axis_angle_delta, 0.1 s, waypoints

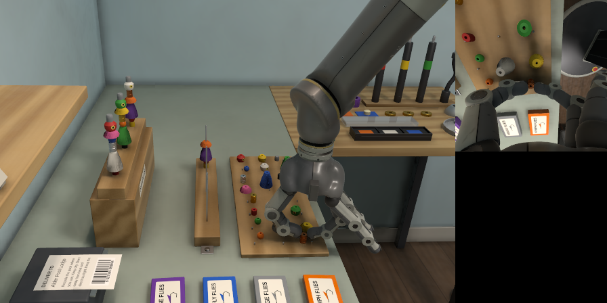R 423 135 16, 0 0 -100, -98 -18 0, 9, tips 0 -17 158, 30 121 160, 0 15 160, -30 124 157. Camera 370 827 538, 26 -85 -45, -95 -30 2

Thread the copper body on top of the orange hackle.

position: 0.0 0.0 0.0; rotation: -0.52 -0.82 0.25 0.2; gripper: 0.3; thumb: 0.0 0.1 0.0; index: 0.0 0.3 -0.4; middle: 0.0 -0.4 0.0; ring: 0.0 0.1 0.0
